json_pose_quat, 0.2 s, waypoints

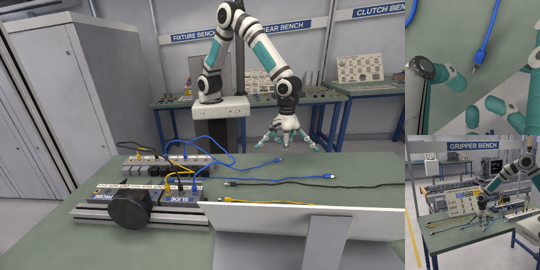R 427 322 71, 0 0 -100, -98 21 0, 32, tips 0 -24 132, 109 -36 133, 14 20 132, -14 19 132, -112 -37 129. Base. Camera 1152 87 473, -90 -14 -41, -10 99 -11
{"arm": {"position": [0.427, 0.322, 0.071], "rotation": [0.002, 0.630, -0.777, 0.000], "gripper": 0.032, "thumb": [0.000, -0.024, 0.132], "index": [0.109, -0.036, 0.133], "middle": [0.014, 0.020, 0.132], "ring": [-0.014, 0.019, 0.132], "little": [-0.112, -0.037, 0.129]}, "base": [0.000, 0.000, 0.000]}

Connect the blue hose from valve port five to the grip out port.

{"arm": {"position": [0.427, 0.320, 0.066], "rotation": [0.002, 0.653, -0.757, 0.000], "gripper": 0.033, "thumb": [0.000, -0.025, 0.133], "index": [0.111, -0.036, 0.130], "middle": [0.014, 0.020, 0.133], "ring": [-0.015, 0.020, 0.133], "little": [-0.113, -0.037, 0.129]}}
